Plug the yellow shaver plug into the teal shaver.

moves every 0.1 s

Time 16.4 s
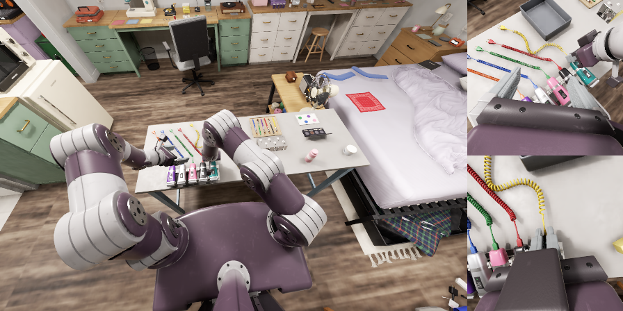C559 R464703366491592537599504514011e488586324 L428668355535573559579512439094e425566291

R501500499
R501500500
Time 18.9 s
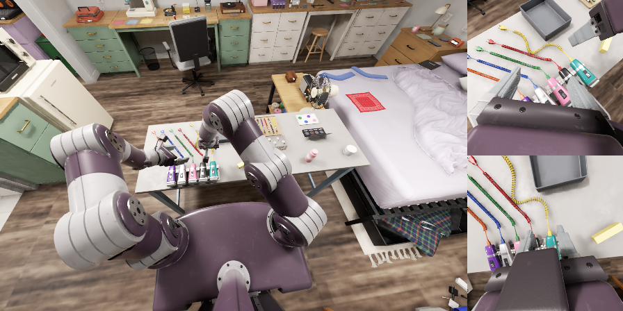C559 R464677369492593537599503514047e495566319 L428668355535573559579512439094e425566291

hold
hold
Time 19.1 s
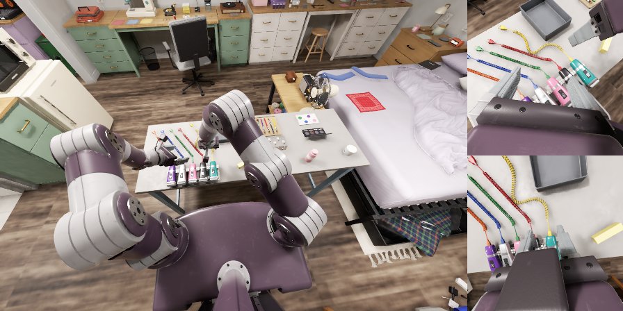C559 R464677369492593537599503514047e495566319 L428668355535573559579512439094e425566291

hold
hold
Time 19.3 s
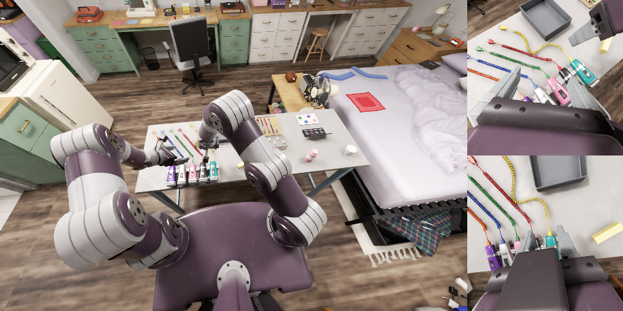C559 R464677369492593537599503514047e495566319 L428668355535573559579512439094e425566291

done
